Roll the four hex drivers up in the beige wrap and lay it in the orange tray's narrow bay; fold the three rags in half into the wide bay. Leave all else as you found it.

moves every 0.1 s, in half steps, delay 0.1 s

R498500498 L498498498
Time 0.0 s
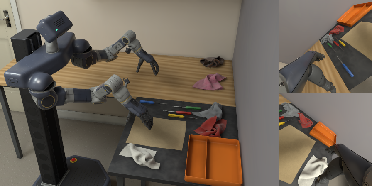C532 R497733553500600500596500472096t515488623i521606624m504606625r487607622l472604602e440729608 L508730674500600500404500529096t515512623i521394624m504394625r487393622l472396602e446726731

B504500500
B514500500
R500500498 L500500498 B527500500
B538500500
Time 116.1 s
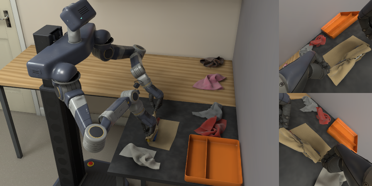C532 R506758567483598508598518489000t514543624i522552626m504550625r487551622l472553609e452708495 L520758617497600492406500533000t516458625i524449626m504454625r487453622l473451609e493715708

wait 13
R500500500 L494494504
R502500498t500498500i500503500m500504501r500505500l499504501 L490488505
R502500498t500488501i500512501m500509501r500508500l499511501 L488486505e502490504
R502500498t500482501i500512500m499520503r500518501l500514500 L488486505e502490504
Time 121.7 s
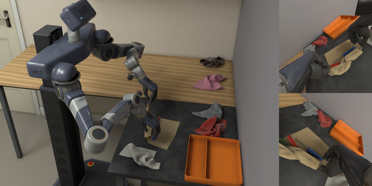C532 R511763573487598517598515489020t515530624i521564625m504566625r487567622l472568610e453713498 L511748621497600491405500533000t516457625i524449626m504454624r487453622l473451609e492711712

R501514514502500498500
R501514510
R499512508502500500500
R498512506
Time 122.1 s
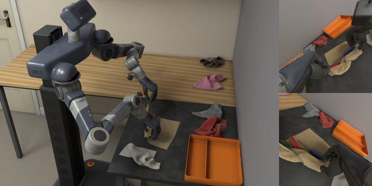C532 R511766576488597519598514489022t515528624i521566625m504565625r487567622l472568610e453716500 L511748621497600491405500533000t516457625i524449626m504454624r487453622l473451609e492711712

R498512504
R500512504
R500512504
R498510502
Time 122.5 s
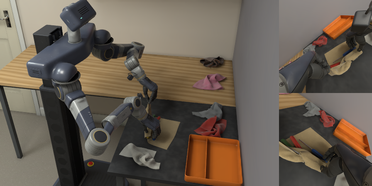C532 R511769578488597520598514489022t515528624i521566625m504565625r487567622l472568610e453718501 L511748621497600491405500533000t516457625i524449626m504454624r487453622l473451609e492711712

R498510500
R498506500
hold
Rm500501500
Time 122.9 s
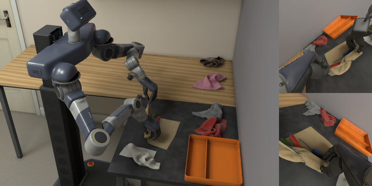C532 R512771578488597520598514489022t515528624i521566625m504565625r487567622l472568610e453719501 L511748621497600491405500533000t516457625i524449626m504454624r487453622l473451609e492711712

hold
Rt500503500i500496500m500496500r500496500l500495500
R498500500i500495500r500495500l500494500
Rt500504500i500495500m500495500r500495500l500494500
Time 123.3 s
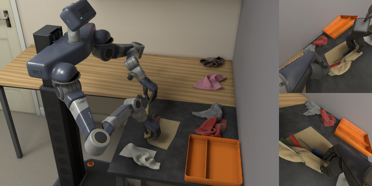C532 R512771578488597520598514489021t515529624i521565625m504564625r487566622l472567610e453719501 L511748621497600491405500533000t516457625i524449626m504454624r487453622l473451609e492711712

Ri500495500m500495500r500495500l500494500
Rt500503500i500495500m500495500r500495500l500494500
Rt500503500i500494500m500495500r500495500l500494499
Rt500503500i500494500m500495500r500495500l500493499
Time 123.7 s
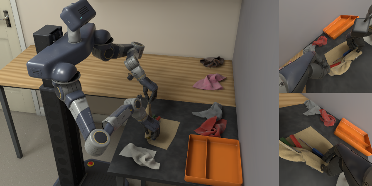C532 R512771578488597520598514489010t515532624i521558626m504558625r487559622l472558610e453719501 L511748621497600491405500533000t516457625i524449626m504454624r487453622l473451609e492711712

Rt500504500i500494500m500495500r500495500l500494500
Rt500504500i500493499m500495500r500495500l501495500
Rt500505500i500493498m500495500r500494500
Rt500505500m500495500r500494500
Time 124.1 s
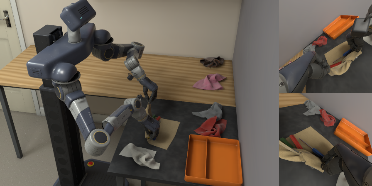C532 R512771578488597520598514489002t515535624i521553626m504552626r487552622l472551609e453719501 L511748621497600491405500533000t516457625i524449626m504454624r487453622l473451609e492711712

Rl500499500
Rt501516495i499491497m501496498
Rt503529488i498484493m501492495
Rt505538481i497479490m501489494
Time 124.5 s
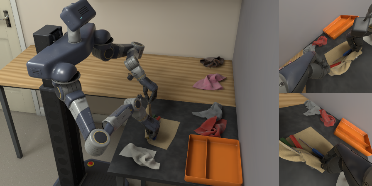C532 R512771578488597520598514489000t515536625i521550625m504549626r487547622l473549609e453719501 L511748621497600491405500533000t516457625i524449626m504454624r487453622l473451609e492711712

hold
hold
Rm497490494
hold
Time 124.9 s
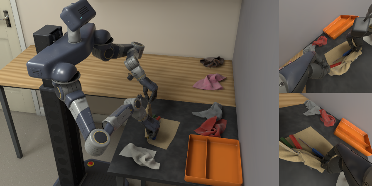C532 R512771578488597520598514489000t516537625i522549625m508548626r487547622l472549609e453719501 L511748621497600491405500533000t516457625i524449626m504454624r487453622l473451609e492711712

hold
R496494500
R492486499e504488496
R492482499
R492482497
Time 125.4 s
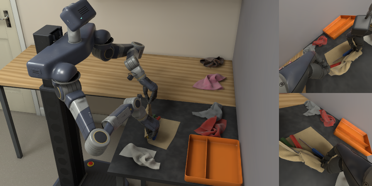C532 R511769578488597520598514489000t516537625i522549625m508548626r487547622l472549609e453718501 L511748621497600491405500533000t516457625i524449626m504454624r487453622l473451609e492711712

R490482497
R490482497498498500500
R490484497498498498500
R488484497
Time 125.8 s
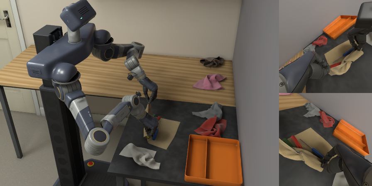C532 R509766577488597519598514489000t516537625i522549625m508548626r487547622l472549609e453717500 L511748621497600491405500533000t516457625i524449626m504454624r487453622l473451609e492711712

R488484495498500498500
R488484495496498496500
R486486497494498494500
R484486495494498494500
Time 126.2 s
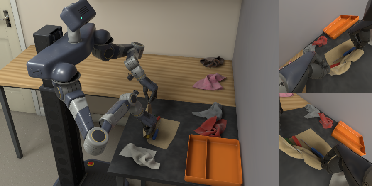C532 R507762576491598518599511490000t516537625i522549625m508548626r487547622l472549609e452715498 L511748621497600491405500533000t516457625i524449626m504454624r487453622l473451609e492711712

R482486495493498491500
R482486495493496491500
R482486495493496491500
R482488495491498489500e500488494
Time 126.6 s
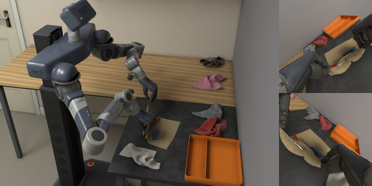C532 R504759575496599513600505492000t516537625i522549625m508548626r487547622l472549609e451714497 L511748621497600491405500533000t516457625i524449626m504454624r487453622l473451609e492711712

R488492497
hold
hold
hold
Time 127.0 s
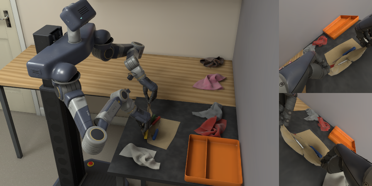C532 R502758574501600509600500492000t516537625i522549625m508548626r487547622l472549609e451713497 L511748621497600491405500533000t516457625i524449626m504454624r487453622l473451609e492711712

R486498501500498500500 L488502503500506498500
R474496500500496500500 L477506508500510498500
R470496502500496500500 L475508510500510500500
R470496504500496500500 L475508508500510500500
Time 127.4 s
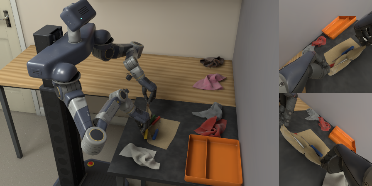C532 R500758574500600509600500494000t516537625i522549625m508548626r487547622l472549609e450713496 L509749622497600492407500536000t516457624i524449626m504454624r487453622l473451609e489711714

R472498502500496500500 L477512508502510500500
R476498500500496500500 L477512508502510500500
R476498502500496500500 L477512506500508500500
R476498502 L477512506500506500500
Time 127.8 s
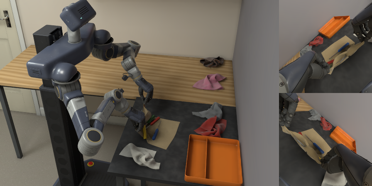C532 R494757575500600509600500497000t516537625i522549625m508548626r487547622l472549609e447713495 L504751623496600493410500543000t516457624i524449626m504454624r487453622l473451609e484711717

R478502502500498500500e496494496 L477512506500506500500
R480502502500496500500e494494494 L479514506500508500500
R480506502500494500500 L480514504500508500500
R480508504 L480516504500506500500
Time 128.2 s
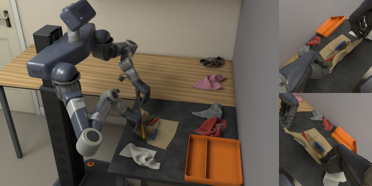C532 R490757575500600509600500499000t516537625i522549625m508548626r487547622l472549609e446713494 L500754625496600493412500548000t516457624i524449626m504454624r487453622l473451609e480711720

R480510502500496500500 L480516504500506500500
R482512503500496500500 L480516504500506500500
R482516503500496500500 L482518505500504500500
R482516503500496500500 L482520505500504500500
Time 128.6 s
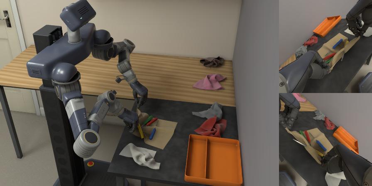C532 R486760576500600509600500502000t516537625i522549625m508548626r487547622l472549609e444714493 L496758626496600493415500552000t516456624i524449626m504454625r487453622l473451609e475711722

R484516503 L484520505500504500500
R486516503500498500500 L484520503
R486518501500498500500 L486520503500502500500
R486518501 L488520503
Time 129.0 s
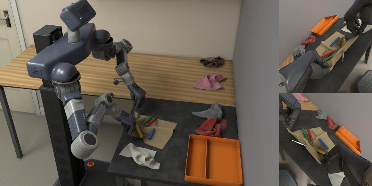C532 R482764577500600509600500505000t516537625i522549625m508548626r487547622l472549609e441715493 L492763626496600493416500554000t516456624i524449626m504454625r487453622l473451609e471712724

R488518501 L488520503
R488518501 L488520503
R488518501 L490522501
R490520501 L490524501
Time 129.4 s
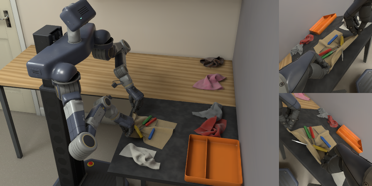C532 R480768577499600509600500505000t516537625i522549625m508548626r487547622l472549609e439717493 L490767627495600493416500555000t516456624i524449626m504454625r487453622l473451609e468714724

R492522501e498502500 L492524501
R492520501 L494520502
R494512500 L494512502
hold
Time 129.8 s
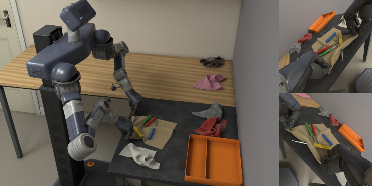C532 R478772577499600509600500505000t516537625i522549625m508548626r487547622l472549609e438718493 L489772627495600493416500555000t516456624i524450626m504454625r487453622l473451609e465715724

L498500500
hold
hold
hold
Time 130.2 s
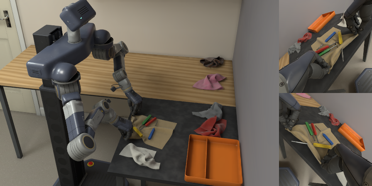C532 R478773577499600509600500505000t516537625i522549625m508548626r487547622l472549609e438718493 L488773627495600493416500555000t516455624i524449626m504454625r487453622l473451609e465716724

hold
hold
hold
hold
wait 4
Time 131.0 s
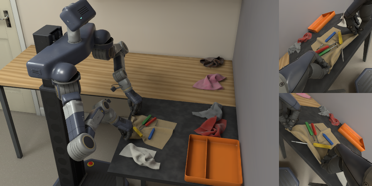C532 R478773577499600509600500505000t516537625i522549625m508548626r487547622l472549609e438718493 L488773627495600493416500555000t516455624i524450626m504454625r487453622l473451609e465716724

hold
R498500500
Rt502528487i498486494m497494496r500504500l499504501
R498502500t500510495i499501498m497505498r500510500l499508501
Rt500495499i501513500m497513500r500514500l499515501
R498502500t501491500i502511499m498515500r501510500l501514499
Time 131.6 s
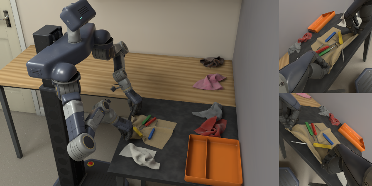C532 R478773577499600509600500505000t515538624i519553626m505552625r487553622l472555610e438718493 L488773627495600493416500555000t516455624i524450626m504454625r487453622l473451609e465716724

Rt500488501i502513500m499512501r500509500
Rt500494501i501506500m500505500
Rt500499500i501502500m500501500
Ri500499500
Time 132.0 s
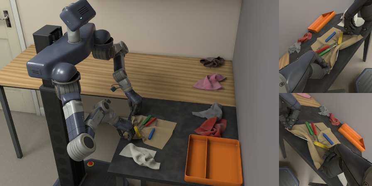C532 R478774577499600509600500505022t515528624i521565625m504565625r487564622l473567609e438718493 L488773627495600493416500555000t516455624i524450626m504454625r487453622l473451609e465716724

hold
hold
R498498500t500498500i500502500m500501500r500502500l500502500
R498486498t500493500i500507500m500507500r500507500l500507500
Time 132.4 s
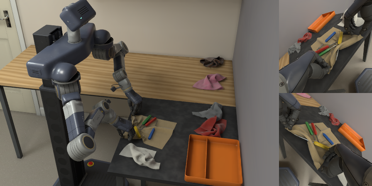C532 R478774577499600509600500505020t515529624i521564625m504565625r487565622l473567609e438718493 L488773627495600493416500555000t516455624i524450626m504454625r487453622l473451609e465716724

R500474496
R500470496
R502472498m500501500
R504476498
